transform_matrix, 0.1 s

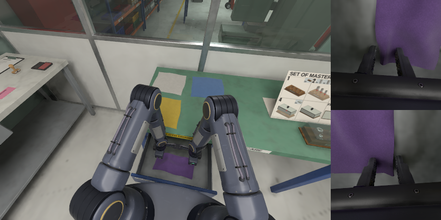R 392 -92 702, 0 0 -100, 100 -3 0, 33. L 398 103 703, 0 0 -100, -100 3 0, 33. Base. Head 10 50. Camera 49 13 1586, 63 11 -77, 17 -98 0
right matrix: 0.026 1.000 -0.003 0.392 1.000 -0.026 -0.002 -0.092 -0.002 -0.003 -1.000 0.702; gripper: 0.033
left matrix: -0.031 -1.000 0.002 0.398 -1.000 0.031 -0.003 0.103 0.003 -0.003 -1.000 0.703; gripper: 0.033
base: 0.000 0.000 0.000
head: 0.174 0.873

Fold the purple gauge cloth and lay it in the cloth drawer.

right matrix: 0.026 1.000 0.001 0.392 1.000 -0.026 -0.001 -0.092 -0.001 0.001 -1.000 0.701
left matrix: -0.031 -1.000 0.003 0.397 -1.000 0.031 -0.003 0.103 0.003 -0.003 -1.000 0.703
